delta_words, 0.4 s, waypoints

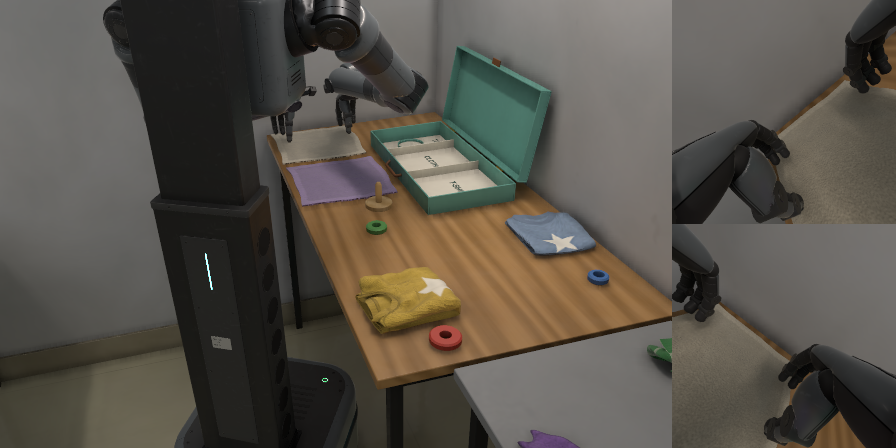R -4 670 1845, 0 100 0, -21 0 98, 52, tips 17 12 123, 27 81 125, 6 81 124, -16 82 121. L -183 674 1805, 0 100 0, 20 0 -98, 51, tips 17 -13 123, 27 -81 125, 6 -81 125, -16 -81 121. Base. Camera 725, -3 48 88, 100 5 0

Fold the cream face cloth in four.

R down 33 near 2 open 1t500500500i500500500m500500500r500500500 L left 2 down 32 away 4 close 1t500500500i500500500m500500500r500500500 B500500500
